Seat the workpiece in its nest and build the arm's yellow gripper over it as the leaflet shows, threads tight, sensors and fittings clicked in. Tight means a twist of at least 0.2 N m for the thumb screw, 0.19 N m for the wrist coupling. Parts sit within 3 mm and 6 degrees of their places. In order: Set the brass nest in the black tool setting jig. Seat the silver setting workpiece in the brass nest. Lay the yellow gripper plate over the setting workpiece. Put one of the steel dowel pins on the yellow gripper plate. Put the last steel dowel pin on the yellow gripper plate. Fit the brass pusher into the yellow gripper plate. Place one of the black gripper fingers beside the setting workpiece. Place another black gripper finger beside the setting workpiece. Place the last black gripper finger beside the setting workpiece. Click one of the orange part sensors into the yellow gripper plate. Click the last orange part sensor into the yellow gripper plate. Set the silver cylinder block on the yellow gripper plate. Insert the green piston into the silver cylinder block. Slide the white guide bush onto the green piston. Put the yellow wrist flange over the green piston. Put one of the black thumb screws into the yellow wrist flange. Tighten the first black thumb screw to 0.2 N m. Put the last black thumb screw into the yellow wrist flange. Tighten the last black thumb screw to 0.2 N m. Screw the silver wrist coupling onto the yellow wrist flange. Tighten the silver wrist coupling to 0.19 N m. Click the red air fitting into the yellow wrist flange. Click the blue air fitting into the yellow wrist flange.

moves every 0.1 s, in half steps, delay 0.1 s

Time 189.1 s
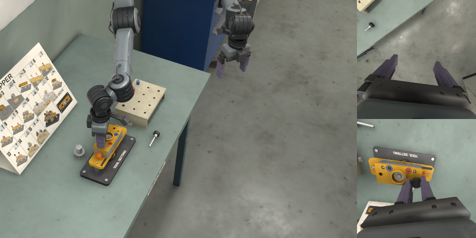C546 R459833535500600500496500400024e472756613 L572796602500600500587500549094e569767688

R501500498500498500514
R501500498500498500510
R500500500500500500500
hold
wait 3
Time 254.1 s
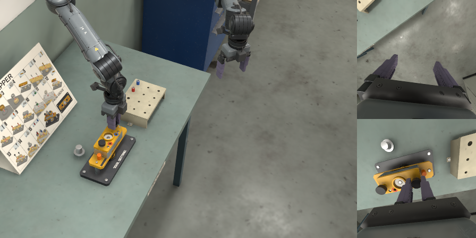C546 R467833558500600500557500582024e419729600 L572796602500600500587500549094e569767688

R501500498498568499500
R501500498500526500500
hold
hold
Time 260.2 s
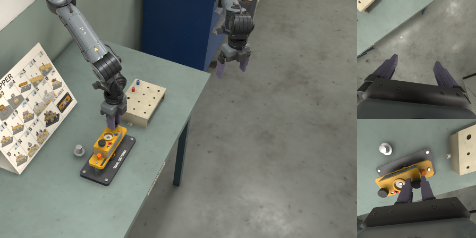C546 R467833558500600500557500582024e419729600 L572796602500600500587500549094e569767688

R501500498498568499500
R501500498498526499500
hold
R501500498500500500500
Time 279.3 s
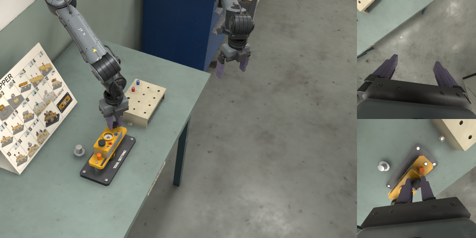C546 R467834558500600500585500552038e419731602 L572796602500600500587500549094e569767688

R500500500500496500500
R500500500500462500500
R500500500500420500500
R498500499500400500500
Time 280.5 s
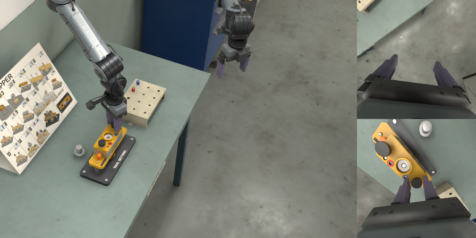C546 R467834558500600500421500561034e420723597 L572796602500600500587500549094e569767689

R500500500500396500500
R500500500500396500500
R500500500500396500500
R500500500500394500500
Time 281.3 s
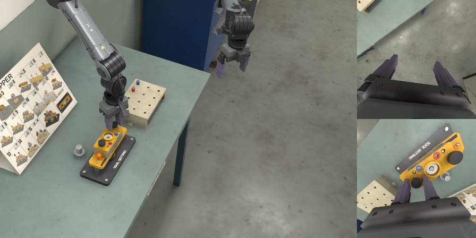C546 R467834558500600500443500418034e422717593 L572796602500600500587500549094e569767688

R500500500500398500500
R502500501500432500500
R502500501500474500500
hold
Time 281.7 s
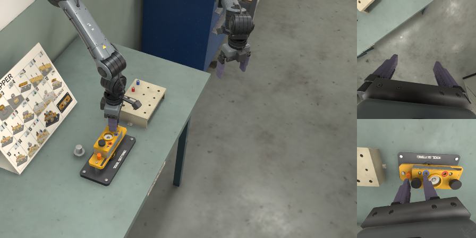C546 R467834558500600500490500400034e423715592 L572796602500600500587500549094e569767688

R500500500500500500466
hold
hold
hold
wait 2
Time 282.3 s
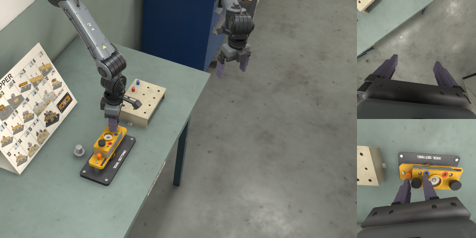C546 R467834558500600500490500400025e423715592 L572796602500600500587500549094e569767688

R498500499500504500500
R500500500500536500500
R500500500500578500500
R500500500500600500500
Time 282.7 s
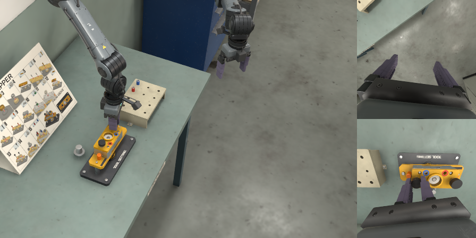C546 R467834558500600500470500404024e423716593 L572796602500600500587500549094e569767688

R500500500500604500500
R500500500500604500500
R500500500500604500500e496508505
R500500500500604500500
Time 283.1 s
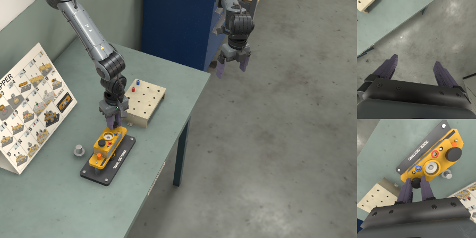C546 R467834558500600500411500455024e421719594 L572796602500600500587500549094e569767688

R500500500500606500500
R500500500500604500500
R500500500500600500500
R500500500500568500500
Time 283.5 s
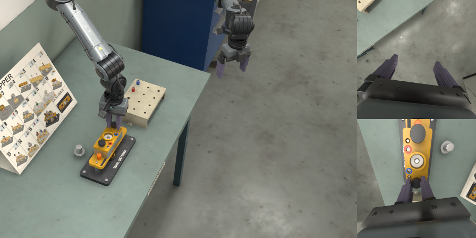C546 R467834558500600500406500533024e420723596 L572796602500600500587500549094e569767688

R500500500500526500500
hold
hold
R500500500500528500500
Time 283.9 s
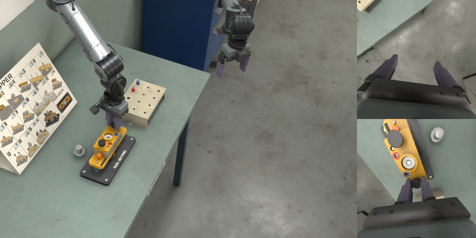C546 R467834558500600500415500552024e420723597 L572796602500600500587500549094e569767688

R500500500500556500500
R500500500500564500500
R500500500500564500500
R500500500500566500500
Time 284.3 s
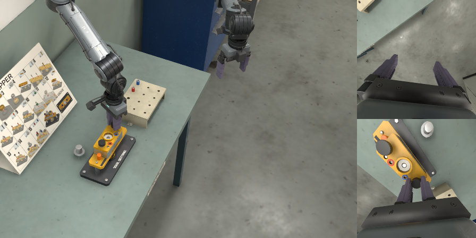C546 R467834558500600500442500581024e420725598 L572796602500600500587500549094e569767688

R500500500500566500500
R501500498500566500500
R500500500500494500500
hold
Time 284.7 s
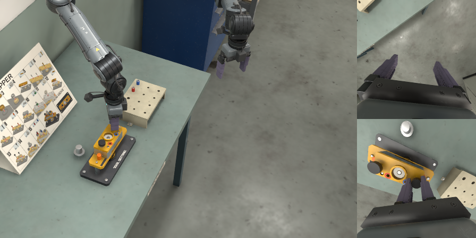C546 R467834558500600500480500598025e419726599 L572796602500600500587500549094e569767688

hold
hold
hold
R500500500500534500500
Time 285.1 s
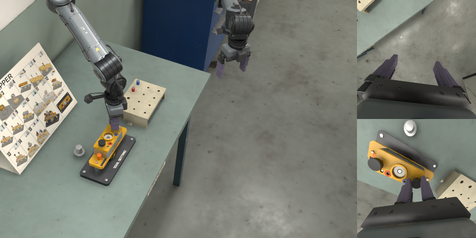C546 R467834558500600500467500595024e419726599 L572796602500600500587500549094e569767688

R500500500500570500500
R500500500500582500500
R500500500500582500500
R500500500500584500500
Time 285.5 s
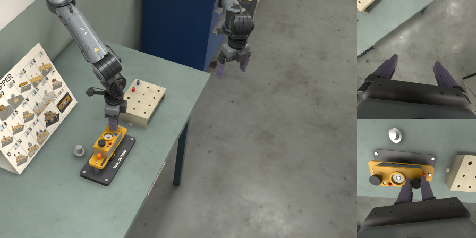C546 R467834558500600500523500597025e419729600 L572796602500600500587500549094e569767688

R500500500500584500500
R501500498500582500500
R501500498500578500500e500506503
R498500499500548500500
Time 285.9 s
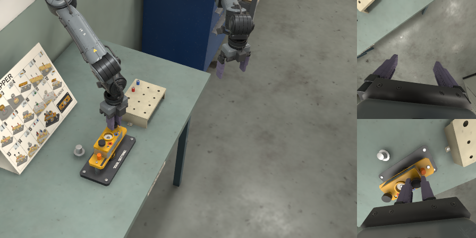C546 R467834558500600500575500566025e419731602 L572796602500600500587500549094e569767688

R500500500500518500500
hold
R500500500500502500500
R500500500500502500514
R500500500500502500510
hold
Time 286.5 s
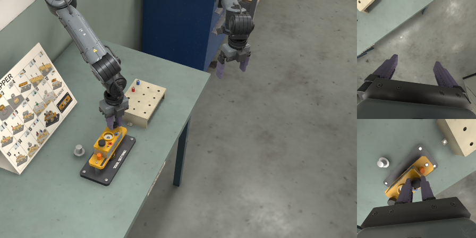C546 R467834558500600500579500561024e419731602 L572796602500600500587500549094e569767688

hold
hold
hold
hold
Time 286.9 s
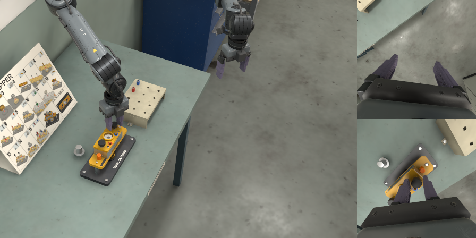C546 R467834558500600500580500560034e419731602 L572796602500600500587500549094e569767688

hold
R496480499500496500504
R491462498500490500500
R477468490500468500500
R463486489500444500500
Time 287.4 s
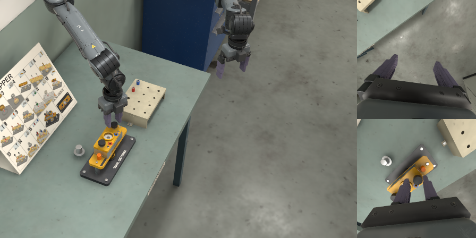C546 R465828557500600500572500570035e416728601 L572796602500600500587500549094e569767688

R454498488500430500500
R449506484500426500500
R449514484500426500500
R447518484500426500500
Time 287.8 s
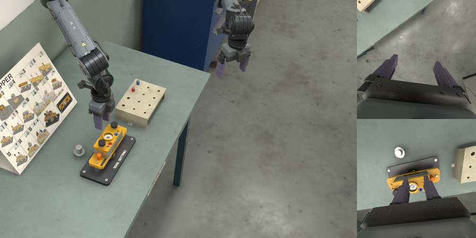C546 R454830553500600500524500597038e412724602 L572796602500600500587500549094e569767688

R447524484500426500500
R447530484500426500500
R449536484500428500500
R454542485500432500500
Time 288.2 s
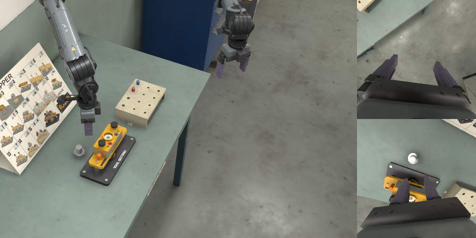C546 R442836550500600500468500595038e412724602 L572796602500600500587500549094e569767688

R461546488500440500500
R470548493498450499500
R482542494497470500500
R491534498499488502500
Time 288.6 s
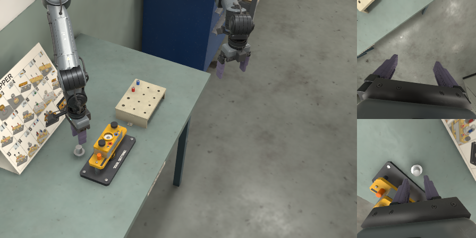C546 R435846548500600500436500577038e417728601 L572796602500600500587500549094e569767688

R498520499
hold
hold
hold
R500514500
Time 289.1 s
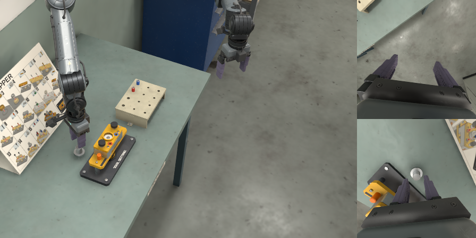C546 R435849548500600500435500576038e419730601 L572796602500600500587500549094e569767688

R500530500
R502530501
R501522498
R500516497
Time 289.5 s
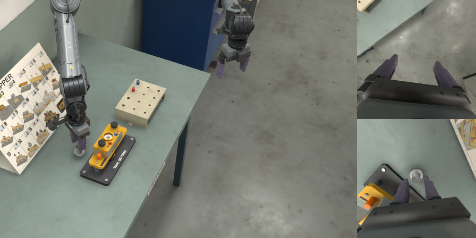C546 R435854548500600500435500576038e424734601 L572796602500600500587500549094e569767688

R500514500
R500512500
R500512500
R500512500
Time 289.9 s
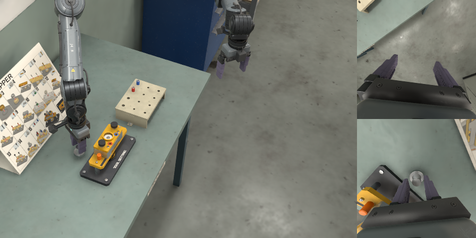C546 R435857548500600500435500576038e427736601 L572796602500600500587500549094e569767688

R500512500
hold
hold
R497500500500500500462
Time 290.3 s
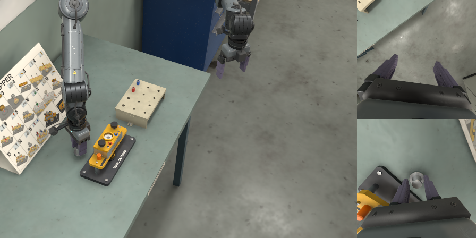C546 R435859548500600500435500576038e429737601 L572796602500600500587500549094e569767688

hold
hold
hold
hold
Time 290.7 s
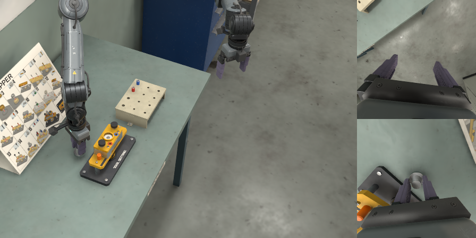C546 R435859548500600500435500576023e429737601 L572796602500600500587500549094e569767688

hold
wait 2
R500480500
R503456500
R504432498500496500500e445446496
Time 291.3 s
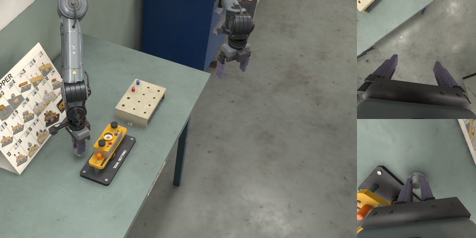C546 R435856548500600500435500576022e424734601 L573796602500600500587500549094e569767688

R514416498501488498500
R524410498501480498500
R532414497500472500500
R540428497500468500500
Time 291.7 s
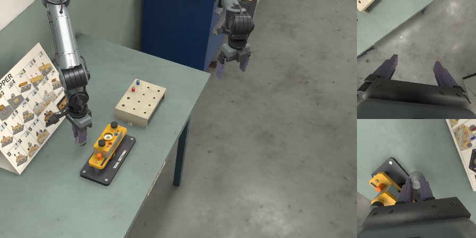C546 R439838547500600500427500568022e413721600 L572796602500600500587500549094e569767688

R542442497503466500500
R545454497503466500500
R545462497500466500500
R545472497500466500500
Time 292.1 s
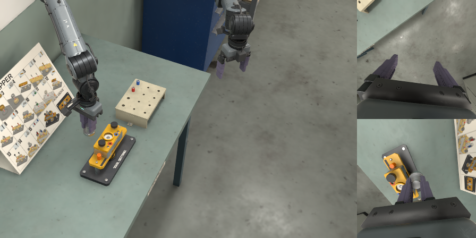C546 R448825547500600500412500547022e413716598 L572796602500600500587500549094e569767688

R544480498500468500500
R544486496500468500500
R538492496500468500500
R534502498500472500500
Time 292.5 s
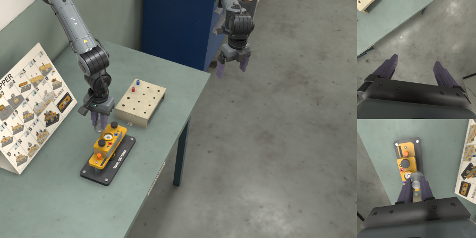C546 R458821546500600500403500523022e418716595 L572796602500600500587500549094e569767688

R526510499500478500500
R516520499500486500500
R507524498
R503516500
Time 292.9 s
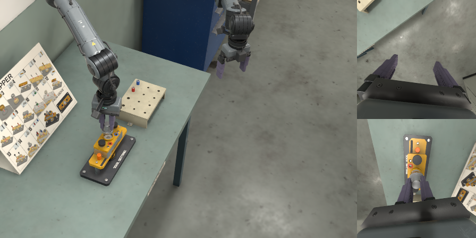C546 R463824546500600500400500508022e422719594 L572796602500600500587500549094e569767688

hold
hold
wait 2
R500502500
R499504502
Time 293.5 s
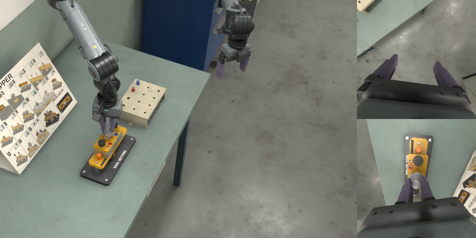C546 R463826546500600500400500509022e422719594 L572796602500600500587500549094e569767688

R499506502
R500508500
R501510498
R501508498
